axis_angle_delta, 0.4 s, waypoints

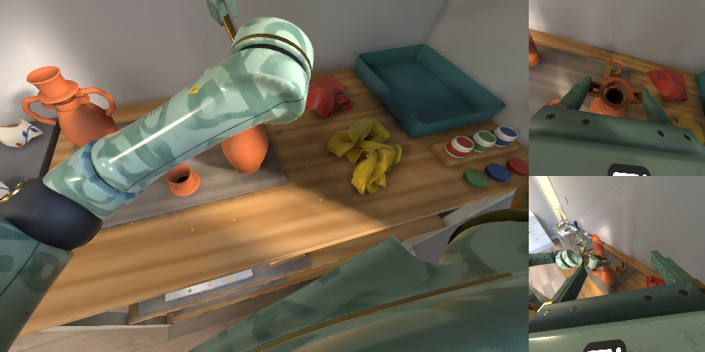R 303 -423 510, 76 59 -26, 64 -76 13, 110. L 495 -150 245, 81 -14 -58, -17 -99 1, 84. Base. Camera 158 -32 490, 49 -25 -84, -45 -89 0

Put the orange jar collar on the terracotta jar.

right position: 0.0 0.0 0.0
left position: 0.2 -0.1 -1.9; rotation: 0.40 0.25 -0.88 0.1; gripper: 7.4
base: 0.0 0.0 0.0
